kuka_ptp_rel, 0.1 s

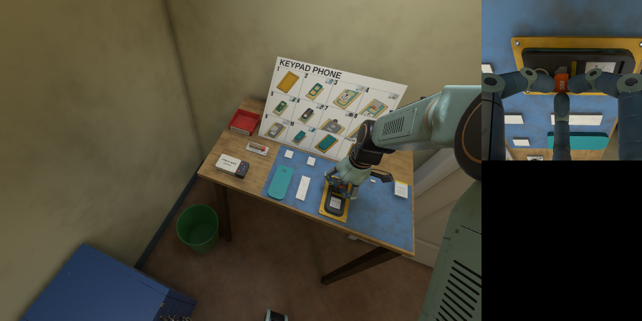R joints -6 35 101 -1 36 -141, 488 54 41, 1 0 -100, -84 54 -1, 15, tips 0 -17 132, 14 8 132, -11 6 131. Torso joints 276. Base. Camera 40 235 693, 54 20 -82, 35 -94 0

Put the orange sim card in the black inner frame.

PTP_REL {A1 -0.04, A2 0.55, A3 0.01, A4 -0.02, A5 -0.56, A6 0.06}
GRIP(11.5)
